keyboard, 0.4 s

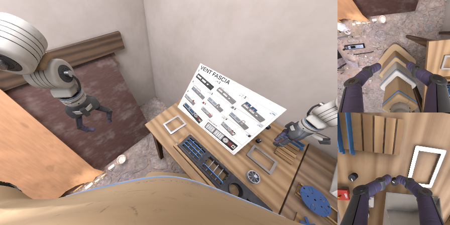R 531 532 208, 0 100 0, -69 0 -72, 8, tips 0 -13 146, 0 12 146. L -276 397 226, 0 100 0, 79 0 61, 50, tips 0 34 146, 0 -33 147. Base. Camera 607, 0 81 58, 100 0 0

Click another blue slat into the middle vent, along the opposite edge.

R> d13 r2 w1 L> s1 x1
